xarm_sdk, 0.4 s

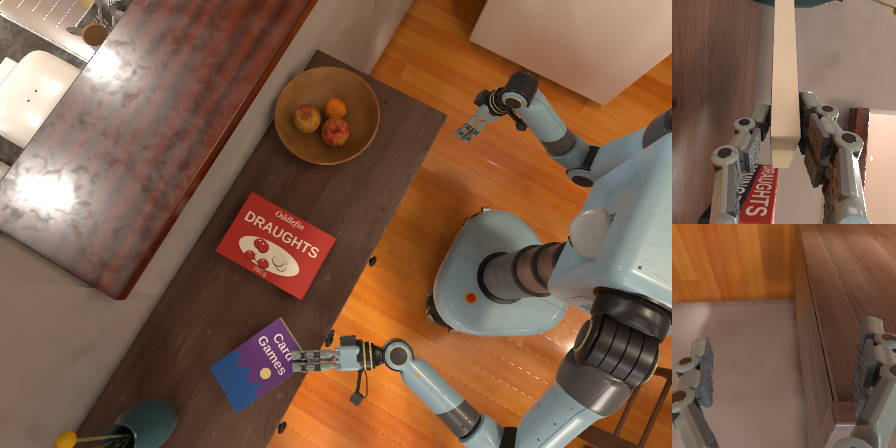R 420 -242 754, 26 0 -97, 0 100 0, 104. L 514 557 889, 84 54 -5, 3 4 100, 22. Camera 485 416 1934, 10 -17 -98, -87 -49 0
right.set_servo_cartesian([420.0, -241.6, 754.0, 179.9, 15.1, 179.9])
right.set_gripper_position(850)
left.set_servo_cartesian([513.9, 556.6, 889.4, 92.7, 1.3, 122.8])
left.set_gripper_position(176)

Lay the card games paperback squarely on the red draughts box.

right.set_servo_cartesian([419.9, -241.6, 754.1, 179.8, 15.2, 179.9])
left.set_servo_cartesian([554.4, 518.5, 924.4, 91.7, 1.6, 106.1])
left.set_gripper_position(3)
